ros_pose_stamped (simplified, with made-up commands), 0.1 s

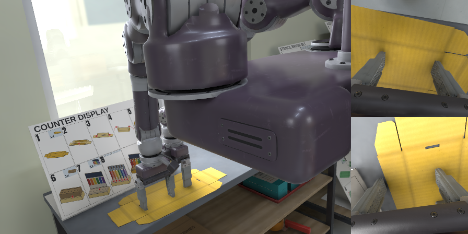R 517 -65 14, -3 1 -100, -100 3 3, 94. L 460 55 14, 0 0 -100, 2 100 0, 88. Base. Camera -238 431 502, 79 -54 -29, -59 -80 -11
right_pose: {position: {x: 0.5171, y: -0.0651, z: 0.0137}, orientation: {x: 0.697, y: -0.717, z: -0.014, w: 0.006}}
right_gripper: {position: 0.0935}
left_pose: {position: {x: 0.4603, y: 0.0555, z: 0.0137}, orientation: {x: 0.009, y: 1.000, z: 0.000, w: 0.002}}
left_gripper: {position: 0.0878}
base: {forward: 0.0000, left: 0.0000, turn_left: 0.000}

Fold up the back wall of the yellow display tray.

right_pose: {position: {x: 0.5181, y: -0.0657, z: 0.0112}, orientation: {x: 0.696, y: -0.717, z: -0.018, w: 0.011}}
right_gripper: {position: 0.0940}
left_pose: {position: {x: 0.4592, y: 0.0559, z: 0.0034}, orientation: {x: 0.008, y: 1.000, z: 0.001, w: 0.001}}
left_gripper: {position: 0.0880}
base: {forward: 0.0002, left: 0.0000, turn_left: 0.000}
